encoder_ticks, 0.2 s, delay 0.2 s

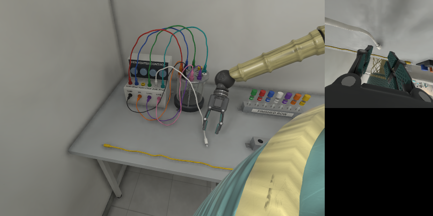R joints 111 49 39 111 -34 -63 64, 533 -201 66, -56 46 -69, -64 -77 1, 42. Torso joints 662. Base. Camera 134 133 602, 73 -20 -66, -27 -96 -1
3316,2610,2489,3314,1664,1335,2777,42,662,0,0,2048

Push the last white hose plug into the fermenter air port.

3267,2599,2499,3324,1692,1366,2764,42,661,0,0,2048
